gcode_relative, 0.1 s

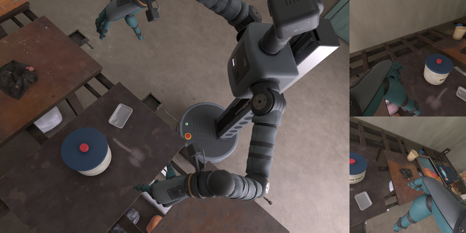R 548 -17 1102, 0 0 -100, 100 0 0, 96, tips 15 -12 123, 21 106 124, 4 106 125, -13 107 122, -28 104 102. L 456 400 981, 29 -44 -85, -85 -52 -2, 72, tips 15 12 123, 15 -106 124, 6 -44 74, -10 -40 66, -21 -39 60. Camera 497 486 1665, -16 -37 -91, -99 7 15

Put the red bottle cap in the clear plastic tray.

T2 G91 G1 X26.1 Y-6.4 Z-15.4 A-2.7 B-0.1 C2.5 S71.7
